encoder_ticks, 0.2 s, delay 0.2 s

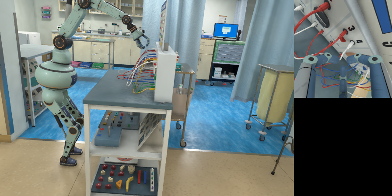R joints 7 19 88 1 28 61, 656 -83 1133, 61 -8 -79, 27 -91 30, 21, tips 0 -19 133, 16 9 132, -16 10 133. Torso joints 274. Base. Camera 667 -1878 1336, 2 94 -33, 100 1 7
2130,2259,3046,2060,2364,2737,21,0,-19,133,16,9,132,-16,10,133,274,0,0,2048

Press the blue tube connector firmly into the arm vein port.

2120,2246,3039,2031,2421,2456,21,0,-18,133,15,9,132,-15,10,133,274,0,0,2048
